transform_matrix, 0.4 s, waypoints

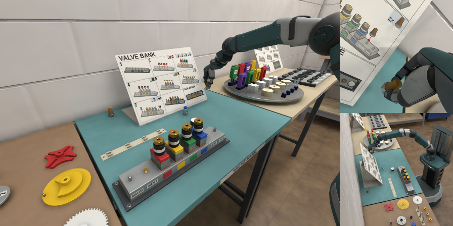R 629 -436 75, 0 0 -100, 78 -62 1, 5, tips 16 33 124, 15 63 125, 6 44 63. Base. Camera 405 422 360, 43 -77 -47, -88 -47 -2
matrix: 0.624 0.781 0.004 0.629 0.781 -0.624 -0.004 -0.436 -0.001 0.006 -1.000 0.075; gripper: 0.005; thumb: 0.016 0.033 0.124; index: 0.015 0.063 0.125; middle: 0.006 0.044 0.063
base: 0.000 0.000 0.000

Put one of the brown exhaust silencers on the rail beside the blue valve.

matrix: 0.593 0.805 -0.007 0.572 0.805 -0.593 0.002 -0.358 -0.003 -0.006 -1.000 0.080; gripper: 0.000; thumb: 0.016 0.044 0.121; index: 0.017 0.052 0.122; middle: 0.006 0.045 0.062
